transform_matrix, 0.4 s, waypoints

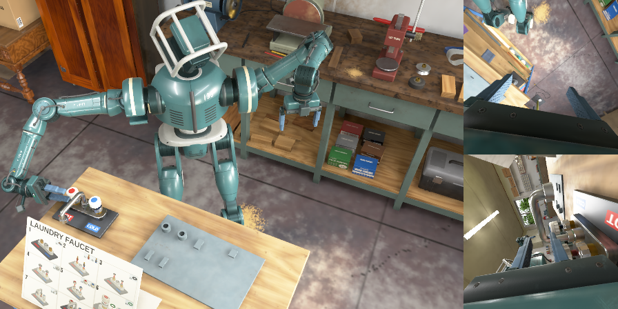R 326 -498 131, 40 92 2, -1 2 -100, 35. L 310 354 325, 0 0 -100, 0 100 0, 110. Base. Camera 1415 -59 1384, -68 11 -72, 16 99 -1
right matrix: 0.915 -0.008 0.403 0.326 -0.402 0.020 0.915 -0.498 -0.016 -1.000 0.015 0.131; gripper: 0.035
left matrix: -1.000 -0.001 0.001 0.310 -0.001 1.000 -0.001 0.354 -0.001 -0.001 -1.000 0.325; gripper: 0.110
base: 0.000 0.000 0.000

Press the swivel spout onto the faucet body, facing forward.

right matrix: 0.916 -0.009 0.402 0.310 -0.402 0.018 0.916 -0.533 -0.015 -1.000 0.013 0.188
